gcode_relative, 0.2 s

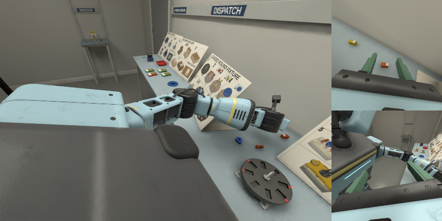R 350 -49 376, -45 87 -18, 86 48 19, 110. L 769 296 76, 84 28 -47, 33 -94 4, 54. Base. Head 69 39. Camera 138 80 479, 28 72 -63, 93 -37 0

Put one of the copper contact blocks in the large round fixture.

T2 G91 G1 X15.7 Y6.7 Z-2.9 A0.6 B3.0 C4.6 S54.3
